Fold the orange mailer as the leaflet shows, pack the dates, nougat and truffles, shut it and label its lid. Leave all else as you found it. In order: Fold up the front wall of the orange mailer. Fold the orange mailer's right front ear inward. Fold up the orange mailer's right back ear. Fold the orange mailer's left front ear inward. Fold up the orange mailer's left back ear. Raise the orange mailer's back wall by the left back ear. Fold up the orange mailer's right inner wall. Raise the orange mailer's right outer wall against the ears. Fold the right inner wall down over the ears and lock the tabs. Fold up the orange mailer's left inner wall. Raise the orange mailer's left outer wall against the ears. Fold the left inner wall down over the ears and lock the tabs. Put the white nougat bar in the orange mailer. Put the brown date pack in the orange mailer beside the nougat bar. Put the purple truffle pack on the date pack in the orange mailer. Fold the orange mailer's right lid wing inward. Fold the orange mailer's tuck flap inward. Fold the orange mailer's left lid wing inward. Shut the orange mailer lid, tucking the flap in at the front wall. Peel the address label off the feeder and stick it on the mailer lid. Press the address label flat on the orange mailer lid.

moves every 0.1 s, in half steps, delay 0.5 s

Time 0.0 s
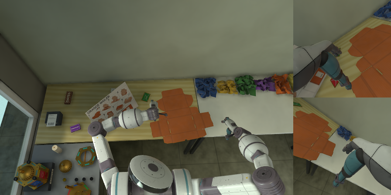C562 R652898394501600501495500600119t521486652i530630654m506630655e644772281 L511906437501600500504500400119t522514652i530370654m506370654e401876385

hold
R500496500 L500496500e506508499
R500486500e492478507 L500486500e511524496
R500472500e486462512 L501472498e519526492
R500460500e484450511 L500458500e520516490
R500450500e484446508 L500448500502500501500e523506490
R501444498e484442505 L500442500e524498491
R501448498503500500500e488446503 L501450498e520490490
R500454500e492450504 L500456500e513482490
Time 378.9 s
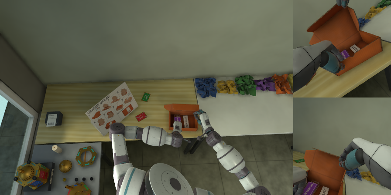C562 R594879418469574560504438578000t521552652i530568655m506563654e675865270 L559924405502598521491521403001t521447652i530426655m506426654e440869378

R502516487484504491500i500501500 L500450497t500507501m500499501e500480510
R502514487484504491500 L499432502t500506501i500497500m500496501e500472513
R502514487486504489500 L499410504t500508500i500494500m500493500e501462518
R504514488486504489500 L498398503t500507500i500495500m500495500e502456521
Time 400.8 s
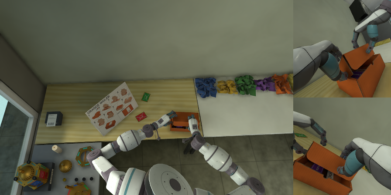C562 R585904413502586551503449586037t522529653i530587654m506587654e667873282 L550910422567564538456575451058t521481653i529402654m506404654e402892335

R500526490513500500500t500499501e496522472 Lt500518499
R501528488510500500500t500499501i500501500e498516476 Lt500518499
R500522493500500500500t500506500i500497500m500498500e500504490 Lt501517499
R501520496487500500500t500507499 Lt501516499
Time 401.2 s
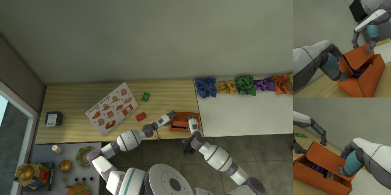C562 R585904413502585552503448585041t522527653i530588654m506588654e667874282 L550910423567564538456575451059t521482652i529402654m506404654e402892335

R503512500477500500500m500497500 Lt501515499
R501512498469500502500m500497499
R502508501474500501500i500497499 Lt501515500
R502506501484500501500
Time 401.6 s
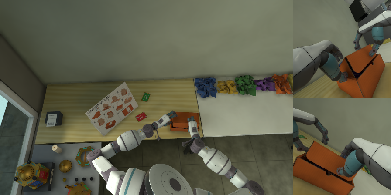C562 R585909411502582557502443582043t521526654i530589654m506589654e666877277 L550911422566564538456575451058t521481651i529402654m506404654e402892335

R501504498494500501500 Lt501516500
hold
R502502501 Lt500516500
hold
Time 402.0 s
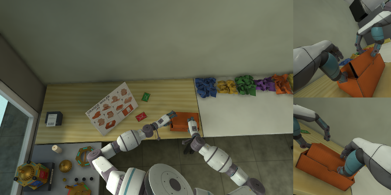C562 R585911410501590543503457590036t521531653i530587654m506588654e668872283 L550911423567564538456575451058t522481649i529402654m506404654e402892335

hold
hold
hold
hold
hold
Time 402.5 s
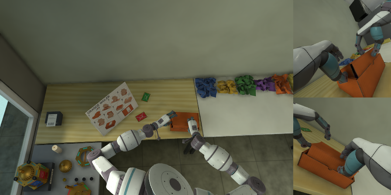C562 R585911409501591541503459591034t522532653i530585654m506588654e668871283 L550911423567564538456575451059t522482649i529402654m506404654e402892335

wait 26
R500506497487500500500 L493490490500496500500
R499508492476500499500t500498500i500501500m500499500 L482468481500492500500
R498506489472500501500t500493501i500506501m500504501e505470534 L464456485t500512500
R497508488472500501500t500491501i500508501m500505500e502472531 L452456494t499495502m500498500
R500510490476500502500m500504500e498480526 L444460501t499488503
R499508494480500500500 L449464502t500487503
R500512493483500500500 L467482501
R499508494484500501500 Lt500496501
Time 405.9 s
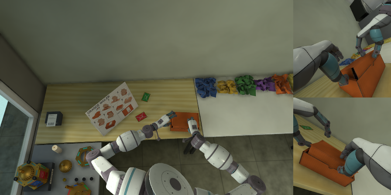C562 R585912408501595531503469595035t521531653i530586654m506588654e668868287 L547907420565564540458575449072t522495650i529402654m506404654e398889334

R502508497 L499502502
Rm500498500
R500504500
Li501500500
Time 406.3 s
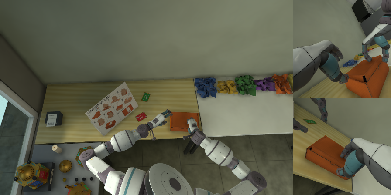C562 R584914406500599516503484599050t521524654i530593655m506595655e668865292 L537898420565564541458575449063t521485653i529402654m506402654e389881332

R500504500497500500500m500498500
R500508500493500500500
R500512500487500500500
R499514502482500501500
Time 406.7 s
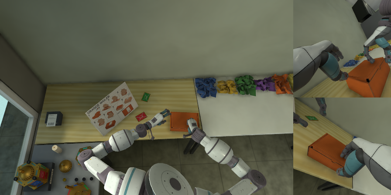C562 R585914405500599511503489599050t521523654i530593655m506594655e668864293 L536898420565564541458575449060t521483653i529402654m506402654e389881332

R499514502482500501500m500498499
hold
hold
Rm500501501 L501500498
hold
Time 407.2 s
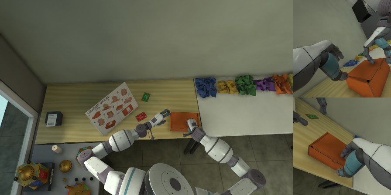C562 R585916405500600505503495600050t521523654i530593655m506593655e667864296 L536898420565564541458575449060t521483653i530402654m506402654e389881332

R502498501t500498500i500501500m500503501 L499496502500498500500t500498500i500502500m500502500
R503472502506500499500t500495500i500505500m500505500 L484474511499492504500t500495500i500505500m500505500
R506440505510498500500t500503500i500499500m500498500e515472496 L471448519497486510500t500492500i500508500m500508500
R522424501507492500500t500508500i500494500m500492500 L464432521498484513500t500490500i500505500m500505500
